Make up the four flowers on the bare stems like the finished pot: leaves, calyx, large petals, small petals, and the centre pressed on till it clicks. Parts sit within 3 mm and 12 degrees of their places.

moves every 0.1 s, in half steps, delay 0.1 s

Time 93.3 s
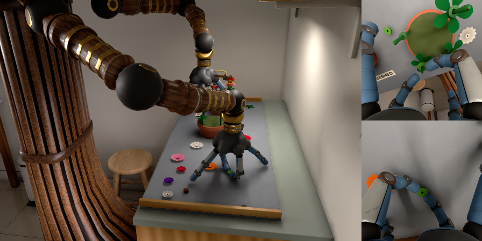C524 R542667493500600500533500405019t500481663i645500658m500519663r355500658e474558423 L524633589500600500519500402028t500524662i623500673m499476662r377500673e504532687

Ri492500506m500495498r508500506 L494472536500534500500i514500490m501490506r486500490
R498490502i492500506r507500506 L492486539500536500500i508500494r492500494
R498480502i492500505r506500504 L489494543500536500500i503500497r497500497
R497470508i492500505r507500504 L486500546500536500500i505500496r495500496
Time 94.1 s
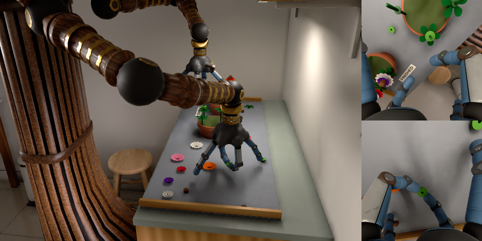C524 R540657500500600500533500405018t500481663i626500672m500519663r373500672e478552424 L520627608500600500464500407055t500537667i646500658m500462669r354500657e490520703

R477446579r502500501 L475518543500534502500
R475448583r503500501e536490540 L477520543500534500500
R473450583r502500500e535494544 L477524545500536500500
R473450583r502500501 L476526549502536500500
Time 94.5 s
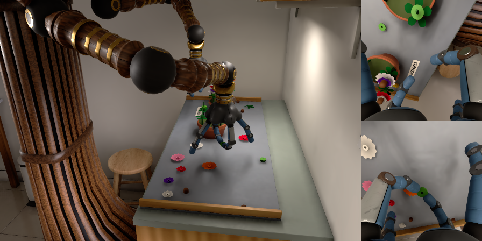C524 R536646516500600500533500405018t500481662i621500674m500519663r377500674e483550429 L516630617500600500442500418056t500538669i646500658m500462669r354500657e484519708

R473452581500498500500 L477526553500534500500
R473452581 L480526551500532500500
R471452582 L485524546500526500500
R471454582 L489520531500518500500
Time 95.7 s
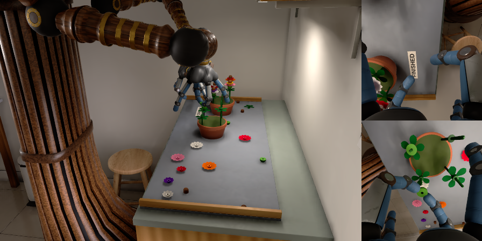C524 R520628569500600499535499406018t500481662i621500674m500519663r379500675e504545467 L510640634500600500417500445056t500538669i646500658m500462669r354500657e473516715

hold
hold
hold
R496502497
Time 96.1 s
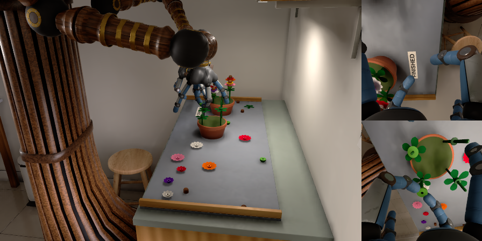C524 R520628569500600500536500407018t500481662i621500674m500519663r379500675e504545467 L510640634500600500417500445056t500538669i646500658m500462669r354500657e473516715

R496506497
R498508498
R498508498
R496508497
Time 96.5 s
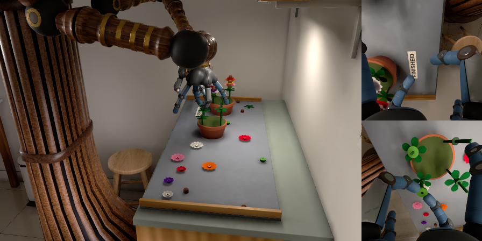C524 R520630569500600500536500407018t500481662i621500674m500519663r379500675e504546467 L510640634500600500417500445056t500538669i646500658m500462669r354500657e473516715

R496508497
R498510498
R498514498
R498518500
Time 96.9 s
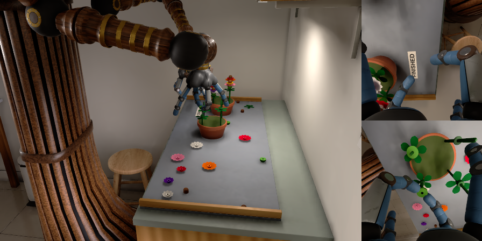C524 R520632569500600500536500407018t500481662i621500674m500519663r379500675e504547467 L510640634500600500417500445056t500538669i646500658m500462669r354500657e473516715

R498520500
R498520500
R496520499
R496516497
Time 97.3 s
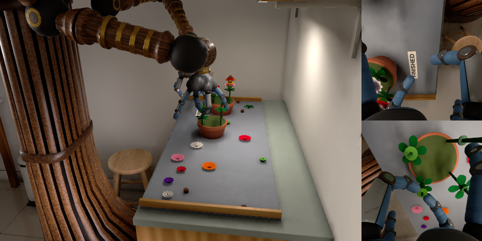C524 R520637569500600500536500407018t500482662i621500674m499519663r379500675e504550467 L510640634500600500417500445056t500538669i646500658m500462669r354500657e473516715

R498510498
R498504500
hold
hold
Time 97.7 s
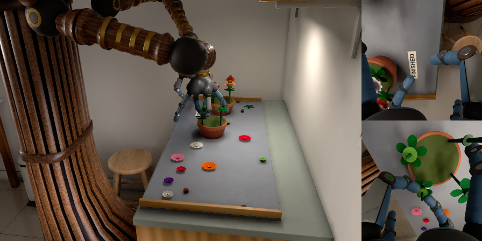C524 R520639569500600500536500407018t500482662i621500674m499519663r379500675e503551468 L510640634500600500417500445056t500538669i646500658m500462669r354500657e473516715

Rt500502499m501496498
Rt500501499m500498499 L498498500500498500500
Rt500499500m500501500
Rm500501500
R498486498t500498500m500502500 L498498498500502498500
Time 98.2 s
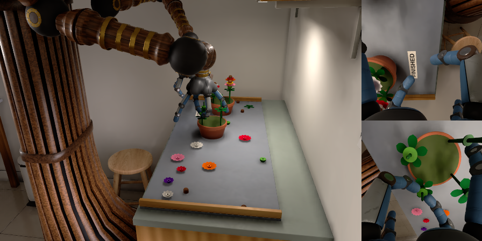C524 R520639569500600500536500407020t500481662i621500674m500520663r379500675e503551468 L510640634499600500417500444056t500538669i646500658m500462669r354500657e473516715

R498468498t500497500m500502500
R499442494t500494500i505500498m500505499r496500498e503478492
R501424484498502500500t500490500i514500492m500510499r486500491e503468484 L497498495
R505430466500504500500t500491500i516500490r484500490 L499498484
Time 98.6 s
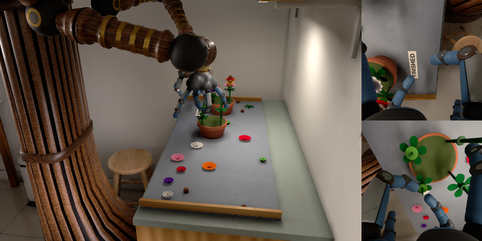C524 R520632569500600500536500407026t500477662i622500674m500523663r378500674e504548466 L510640634500600500417500445056t500538669i646500658m500462669r354500657e473516715

R509448447500504500500i516500489r484500489 L501494468
R510476423500506500500i512500491m500502501r488500491 L505482442
R507504408r492500494 L511468421500498500500e559510461
R495524404500500502500i504500496 L509460408502498498500e568508452
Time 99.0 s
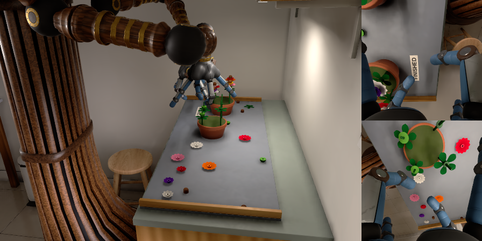C524 R522621555501600500532500405044t500468662i643500660m500532663r357500661e499542451 L511638625500600500417500444056t500538669i646500658m500462669r354500657e482518709

R480532408500494502500r498500498 L507458404502502498500
R465536413498490500500 L502462401500506498500
R454538418498488500500t500500501r497500497 L498468400500510498500
R450540419500486500500 L494474400500512498500
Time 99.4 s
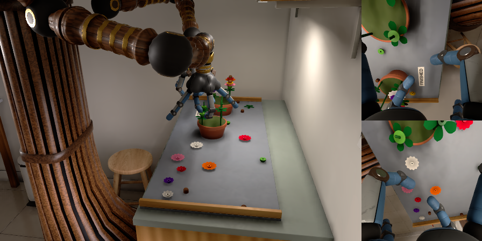C524 R517629535500600500537500407044t500468662i645500658m500532663r356500660e488544434 L513629603502600501416502446056t500538669i646500658m500462669r354500657e498518695

R450542421500486500500e442516432 L492480395500512500500
R450542421500488500500e439514436 L495486394500510500500
R450542419500490502500e437508437 L497492394500508498500
R450538419500488502500e435504441 L498496396
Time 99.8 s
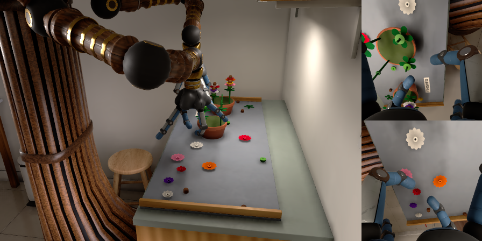C524 R508637520501600500545500411044t500468663i646500657m500532663r357500660e478546422 L512626583502600502412502453056t500538669i646500658m500462669r354500657e510519680

R448534419498486500500e432498443 L500500397498504498500
R448530419498484500500 L502512401498506498500
R446526418500482502500 L504528412500504498500
R446528422500480502500 L505554432500504498500
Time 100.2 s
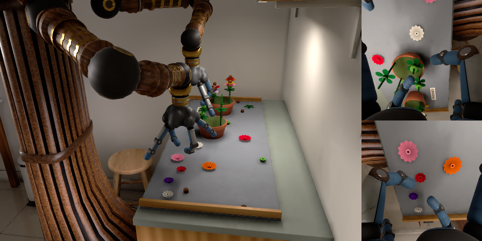C524 R497646502501600500555500416044t500468663i646500657m500532663r357500660e462545408 L512627560503600502410504456056t500538669i646500658m500462669r354500657e522524657

R451536427500480500500 L503578454e512562447
R462546447500484500500 L502592478e502570472
R475548468498490500500 L501596494e497568483
R488540486 L500588502
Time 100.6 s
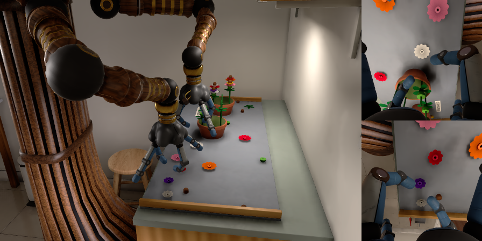C524 R486654486500600501566500425044t500468663i646500657m500532663r357500660e447542399 L513643548503600503409504458056t500538669i646500658m500462669r354500657e525536643

R496526497 L499574504
R498512502500500502500 L499550504
L497530504
L497514504
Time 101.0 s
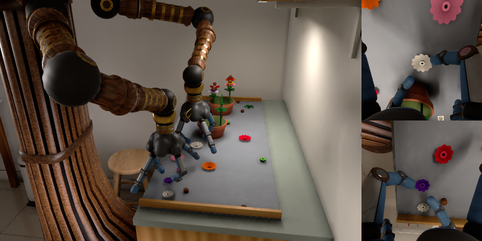C524 R485661484500600500568500427044t500468663i646500657m500532663r357500660e446545399 L513659548504600502409504458056t500538669i646500658m500462669r354500657e524546640

L498502502
hold
hold
hold
hold
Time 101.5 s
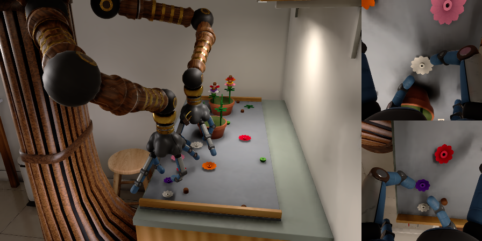C524 R485661484500600500568500427044t500468663i646500657m500532663r357500660e446545399 L513661548504600502409505458056t500538669i646500658m500462669r354500657e524547640

hold
R499498504
L499498504
hold
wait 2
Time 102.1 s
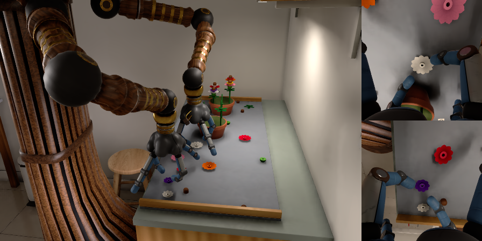C524 R485661484500600500568500427044t500468663i646500657m500532663r357500660e446545399 L513661548504600502409505458056t500538669i646500658m500462669r354500657e524547641

L498506502500504500500t500503503m500497503
L497512504500508500500
L499512504m500498503
L500510502
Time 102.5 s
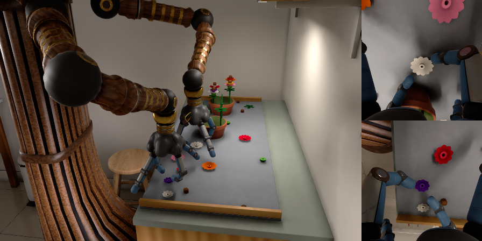C524 R485661484500600500568500427044t500468663i646500657m500532663r357500660e446545399 L513663549504600502408504461062t500541672i646500658m500459671r354500657e524547640

L498508502
hold
hold
hold
L498504502t500495495m500505493
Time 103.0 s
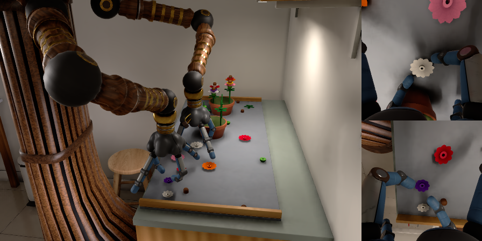C524 R485661484500600500568500427044t500468663i646500657m500532663r357500660e446545399 L513664549504600502408504461062t500541672i646500658m500459672r354500657e524548640

L498506502t500493490
L498506502t500495492m500505493
L498504502t500498497m500505496
Lm500505497
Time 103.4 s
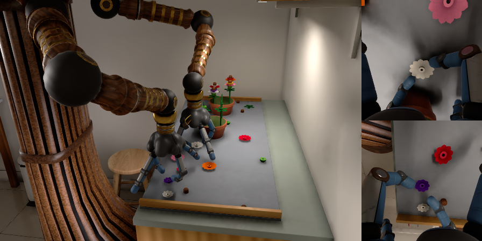C524 R485661484500600500568500427044t500468663i646500657m500532663r357500660e446545399 L513666549504600502408505461049t500534663i646500658m500466664r354500657e524549640

L498500502t500500499m500504499
Lt500499499m500501499
Lt500500503i499500501m500502499r501500501
Lt500499503i495500504m500505497r505500504
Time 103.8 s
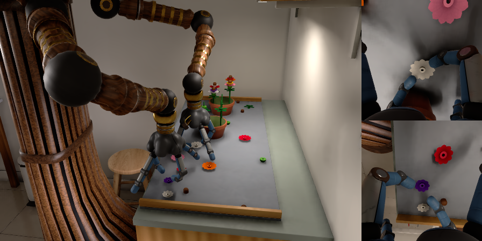C524 R485661484500600500568500427044t500468663i646500657m500532663r357500660e446545399 L513666548504600502408505461046t500534663i646500658m500469663r354500657e524549640

Li493500506r507500506
Lt500497498i492500506m500505498r508500506
L498500502i492500506m500505499r508500506
L498492502i492500506r508500506
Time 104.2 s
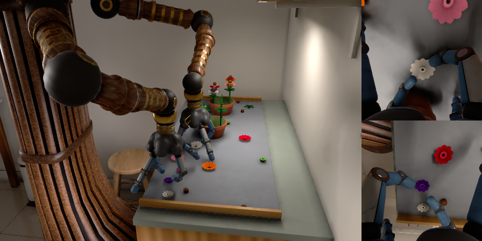C524 R485661484500600500568500427044t500468663i646500657m500532663r357500660e446545399 L513666548504600502408504461044t500534665i637500665m500470662r363500665e524549640

L498480502i492500505r508500505
L497458504i492500505r508500505
L497436504t500497498i492500505r508500505
L495416505i492500504r508500505e504458515
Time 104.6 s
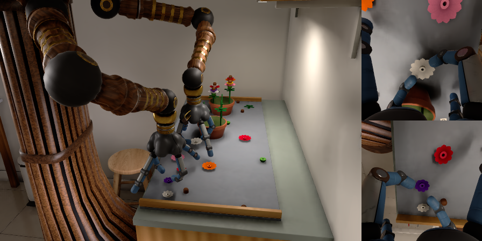C524 R485661484500600500568500427044t500468663i646500657m500532663r357500660e446545399 L513657549504600502408505461044t500534665i627500671m500470663r373500671e524544641

L491404509500498500500e502450523
L483402516500494502500
L478408525500492502500
L478426539500486502500
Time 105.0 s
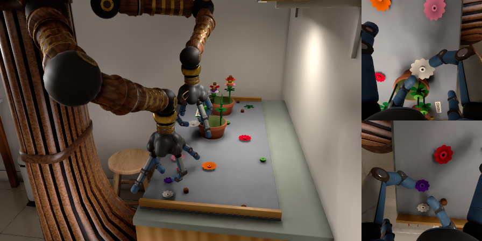C524 R485661484500600500568500427044t500468663i646500657m500532663r357500660e446545399 L511638551504600501409504458044t500534665i621500674m500470663r378500675e525535645

L486442550500480502500
L509454558497476504500m500503499
L533462560497476506500
L546480552499476506500
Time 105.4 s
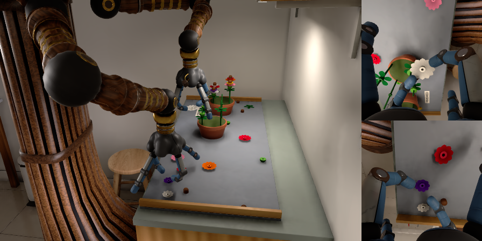C524 R485661484500600500568500427044t500468663i646500657m500532663r357500660e446545399 L512625563502600500418501443044t500534665i621500674m500470663r378500675e519524662

L553500539499478504500t500496496m500505498
L537514522500486502500
L517516511500492500500
L504510503
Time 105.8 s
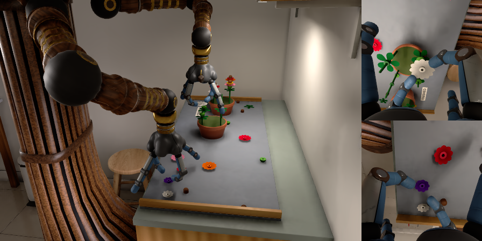C524 R485661484500600500568500427044t500468663i646500657m500532663r357500660e446545399 L520627569499600500425499434044t500533663i621500674m500469664r378500675e517525668

hold
hold
hold
R498508502 L500504502
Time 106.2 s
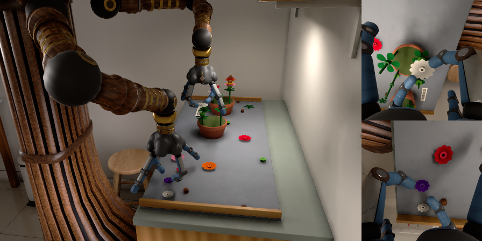C524 R485661484500600500568500427044t500468663i646500657m500532663r357500660e446545399 L520627569500600500425500433045t500533663i621500674m500469664r378500675e517525668

R500516502 L502508502
R500516502 L500508502
R498512502 L498508502
R498508502 L498508502
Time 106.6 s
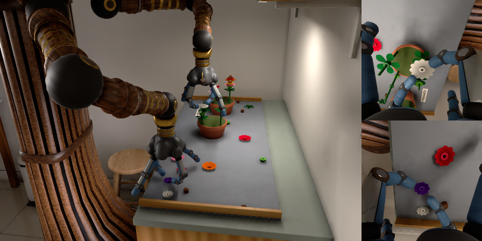C524 R485664484500600500568500427044t500468663i646500657m500532663r357500660e446547400 L521629569500600500425500433045t500533663i621500674m500469664r378500675e517527668

R498506502 L498508502t500497499m499507497
L498510502
L498514502
L498516502
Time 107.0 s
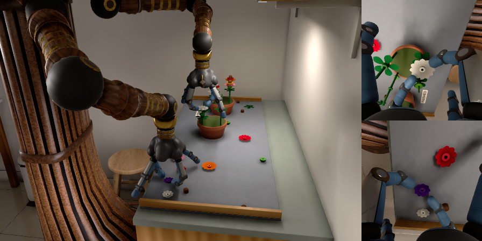C524 R485665484500600500568500427044t500468663i646500657m500532663r357500660e446548400 L521632569500600500425500433044t500534664i621500674m500470664r378500675e517528668

L498516502
L498514502
L498510502
hold
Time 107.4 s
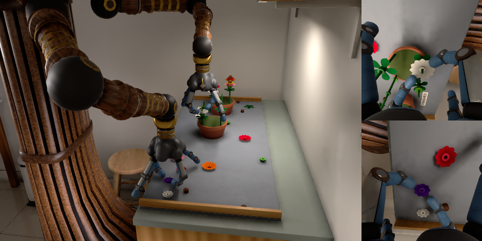C524 R485665484500600500568500427044t500468663i646500657m500532663r357500660e446548400 L521635569500600500425500433044t500534664i621500674m500470664r378500675e517530667

hold
R498502502t500504500m500497500r497500498 Lt500497498m500504497
R498504502t500506500m500495500 Lt500499499m500502499
Rt500506500m500495500 Lt500500501m500499500
Rt500505500m500495500 L498498502t500501501
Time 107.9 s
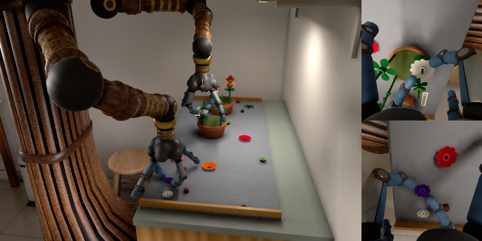C524 R485666484500600500568500427038t500472663i646500657m500529663r355500659e446548400 L521635569500600500425500433045t500534664i621500674m500470664r378500675e517530667

Rt500505500m500495500 L498486502t500502503m500498500
Rt500505500m500494500 L502470502t500504505m500497500e499488504
Rt500501499m500498499 L512450512500490500500t500504507i507500496m500492506r493500496e494476513
Rt500502497i496500504m501496496r505500504 L524436526500480500500t500503504i516500491r485500490e488466524
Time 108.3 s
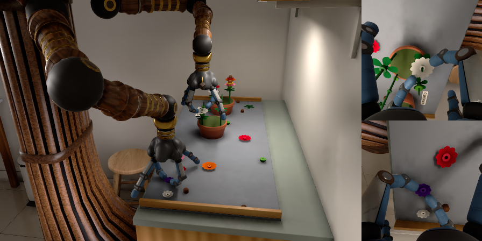C524 R485666484500600500568500427027t500478664i646500657m499524664r354500657e446548400 L521631569500600500426500433051t500537668i621500674m500467664r378500675e516527669

Ri493500506m501495496r508500506 L543440537500472500500t500499499i518500489m500496504r484500489e482468534
R498498502t500504498i492500506m500494497r508500506e494506497 L555454547500466500500t500499497i515500490r485500489
R500490502t500503499i492500506m500496499r507500505e496504497 L569464552500464500500t500498497i509500493r490500492
R499482504i492500506r505500504e503492496 L576476555500464500500t500500499i506500495r493500494
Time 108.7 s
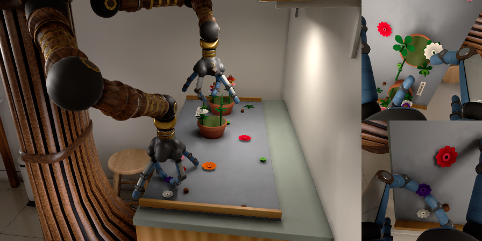C524 R485666484500600500568500427027t500477663i639500663m500524663r361500663e446548400 L530620576500600500441500420056t500537669i640500663m500462669r362500664e513522676

R503470509500502498500r504500503 L583498554500464500500t500501501
R507464521500504500500i496500503r504500503 L585526550502464500500
R520456542500508500500 L582544544502466498500i501500499r499500499
R531452562500512500500 L581554537500466498500
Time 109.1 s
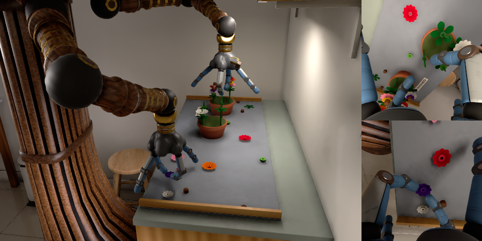C524 R486660486500600500567500426027t500477663i632500669m500524664r367500667e447546400 L548619587499600500465499406057t500538669i645500658m500462669r355500658e510522681

R535450574500514500500 L582556533500466498500
R536448581500514500500e569512548 L580552531501466496500
R538448581500514500500e570514554 L569550525501470496500
R538450581500514500500t500503498i498500501m500495496r502500502e572508558 L554546519500476498500i502500498
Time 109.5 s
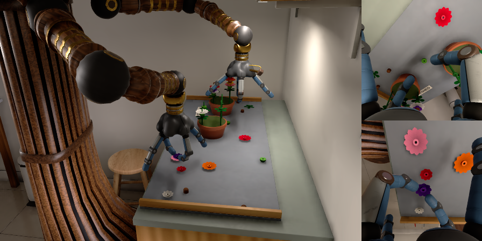C524 R495648504500600500558500418027t500477663i631500669m500524664r368500668e464548411 L569633596499600500495500400057t500538669i645500659m500462669r355500657e512532677

R540452581500512500500i497500502r504500503e571506562 L531538509500486498500
R542454582500512498500t500504498i495500503m499494496r506500504e569500564 L510526502
R542454580500514498500i495500503r505500503e566498567 L500514498501500496500
R540454579500514500500i495500502r505500502
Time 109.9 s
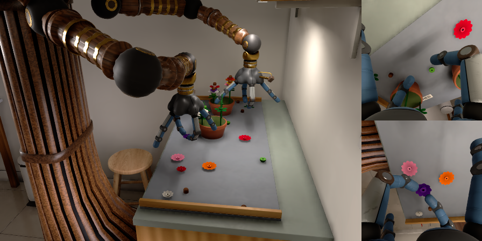C524 R504638520500600500550500413027t500477663i628500671m500524663r372500671e476548421 L576640598499600500504500400057t500538669i644500659m500462669r355500657e513536674

R540456581500516500500i496500502m500494497r504500502 L496498499
R541458584500518498500
R539462585500518498500i498500501r502500501
R534468589502518498500
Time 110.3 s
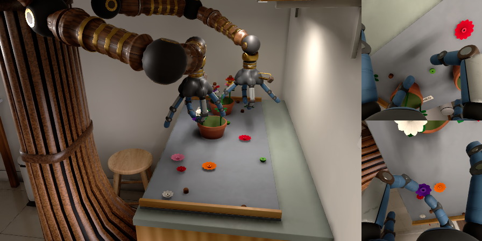C524 R513629538500600499538499408027t500478663i623500673m499524663r377500673e490546438 L576641598500600500503500400057t500538669i644500659m500462669r355500657e513536675

R526476591502512498500e543506588
R515486594500508498500
R505500584
R499512567
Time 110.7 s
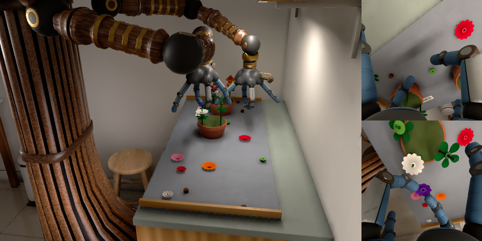C524 R520623561500600499528499404027t500478663i621500674m499524663r379500674e502546462 L576641598500600500503500400057t500538669i644500659m500462669r355500657e513536675

R498518540502498498500
R495518515
R498512502m501495497
Rt500502498i504500498m501496498r497500498
